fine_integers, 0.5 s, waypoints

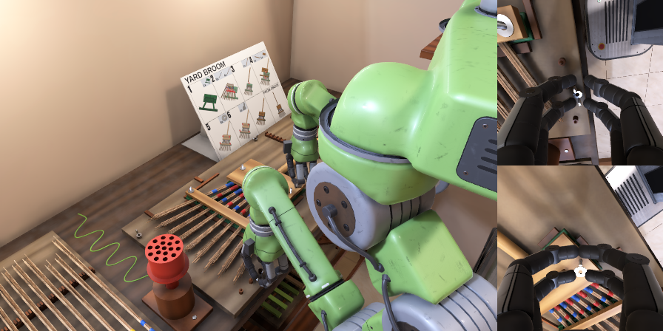R 382 -151 86, 1 0 -100, -77 64 -1, 0, tips 18 -8 130, 18 5 130, -18 14 131, -18 -13 131. L 292 126 40, 0 0 -100, -99 17 0, 9, tips 18 12 147, 18 -13 147, -18 -12 146, -18 13 147. Base. Camera -34 554 748, 52 -61 -60, -77 -64 -2
38179,-15120,8562,-13284,28401,-50,0,1847,-796,13011,1842,513,13006,-1842,1362,13058,-1842,-1346,13071,29213,12642,3965,20218,-24018,33,905,1805,1244,14681,1842,-1262,14650,-1842,-1244,14641,-1842,1268,14669,0,0,0

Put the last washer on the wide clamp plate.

38574,-14650,7456,-13296,28431,-21,0,1847,-641,12934,1842,264,12825,-1842,1054,12886,-1842,-1038,12898,29231,12642,3958,20216,-24014,38,890,1800,1241,14685,1842,-1291,14688,-1842,-1205,14722,-1842,1201,14708,8,-6,0
